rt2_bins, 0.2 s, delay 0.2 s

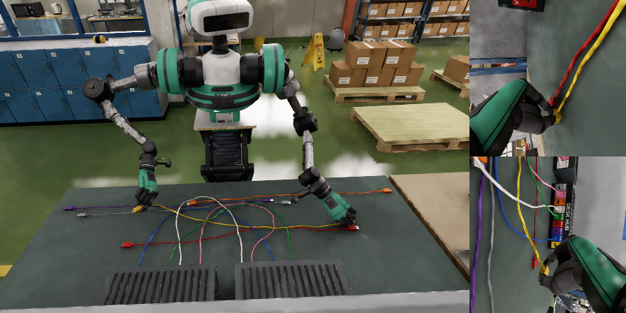R 400 -325 86, 45 -54 -71, 77 64 0, 7, tips 15 32 124, 16 63 126, 7 45 63, -10 44 55, -22 42 51. L 454 450 24, -8 71 -70, -99 -12 0, 0, tips 15 -38 125, 16 -53 126, 6 -43 74, -10 -40 66, -21 -39 60. Base. Camera 1079 38 795, -81 0 -59, 2 100 -3

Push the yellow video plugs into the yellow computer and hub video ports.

0 128 128 128 128 128 128 255 128 128 128 128 128 128 128 128 128 128 128 128 128 128 128 129 123 138 128 128 128 208 128 138 129 127 115 129 128 128 129 128 128 128 128 128 129 128 128 128
